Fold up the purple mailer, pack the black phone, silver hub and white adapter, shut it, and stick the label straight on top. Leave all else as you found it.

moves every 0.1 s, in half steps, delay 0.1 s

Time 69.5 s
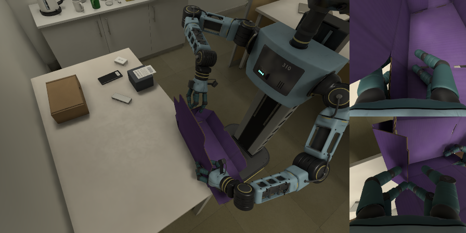C553 R529670398490589455534460415039t519480629i519535633m481506628r481493628e527619495 L538696334450553568587528541028t519521631i519477632m481478631r481517630e636671324

R471492577492534416500t500489502i500496499m500524503 Li500509497
R485506579504548416500t500488501i500502499m500523502r500477502 Lr500515505
R499518581514556416500t500496500i500499499m500510500r500490500 Li500509497r500516505
R508526580519558416500t500494500i500505500m500510500r500490500 Li500509497r500517504
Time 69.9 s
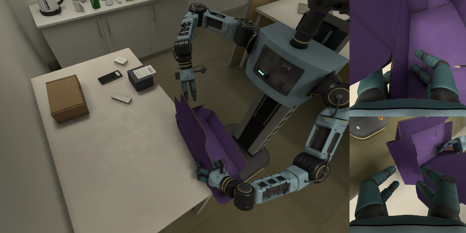C553 R526669412524582448490449414050t519467631i519533631m481531631r481469631e537622512 L538696334450553568587528541027t519521631i519478631m481479631r481518630e636671324

R516532574519558416500t500499500i500501500m500502500r500498500
R521538562517558417500t500495500i500506500m500507500r500493500 Lr500518504
R525540549515560421500t500499500i500501500m500502500r500498500 Li500509497r500519504
R530550533502566436500t500494500i500506500m500506500r500494500
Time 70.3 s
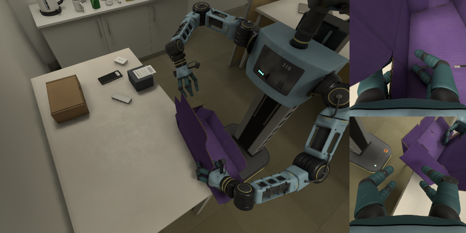C553 R529674423542572445444473422057t519463631i519536631m481536631r481463631e543624519 L538696334450553568587528541027t519521631i519478631m481479631r481518630e636671324

R538564517486576458500t500499500i500501500m500501500r500499500 Lr500520504
R544582499473586478500t500495500i500506500m500506500r500494500e588500564 Lr500521504
R550594483466592488500t500496500e577502552 Le502510506
R541582481474578495500 Lr500522504
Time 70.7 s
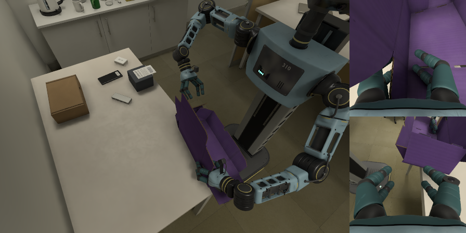C553 R534684424530558425415481451064t519460631i519540631m481540631r481460631e551625526 L538696334450553568587528541026t519521631i519479631m481479631r481518630e636671324

R524554489486552498500
Li500508498r500523504
R503510498
Lr500524504
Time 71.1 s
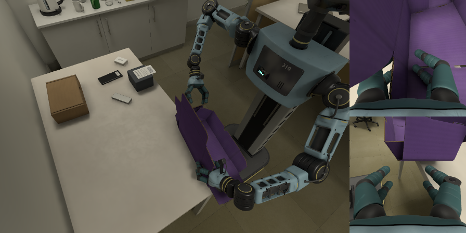C553 R538692422508551414404479479070t519457631i519543631m481543631r481457631e558625530 L538696334450553568587528541026t519521631i519479631m481479631r481518631e636671324

Lr500525504
hold
Lr500526503
hold
R500500500 Lr500527503
hold
Lr500527503
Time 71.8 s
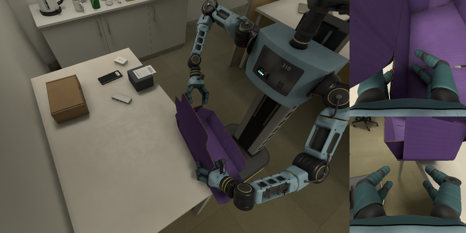C553 R538692422508551414405479479070t519457631i519543631m481543631r481457631e558625530 L537696334450553568586528541025t519521631i519480631m481479631r481519631e636671324

R502500499 Li500506498r500528503
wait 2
Lr500529503
R498498494498500501500t500498500i500502500m500502500r500498500
R495488474498500504500
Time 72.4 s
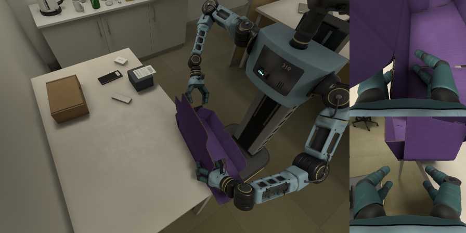C553 R538692422508551414405479479070t519457631i519543631m481543631r481457631e558625530 L537696334450553568586528541025t519521631i519480631m481479631r481519631e636671324

R491480452499500506500i500502500m500502500 Li500505499r500530503
R491478439499500506500
R490480440 Lr500531503
R487486457 Li500505498
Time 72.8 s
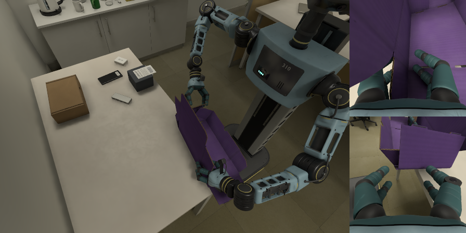C553 R537689416506551414405476479073t519455631i519544631m481544631r481456631e554626528 L537696334450553568586528541026t519521631i519479631m481479631r481519631e636671324

R481492472498500501500
R471498485500494500500 L501522502500494500500r500532503
R460500487500490500500 L501522502500490500500r500532502
R452500489500484500500 L502522503501486502500
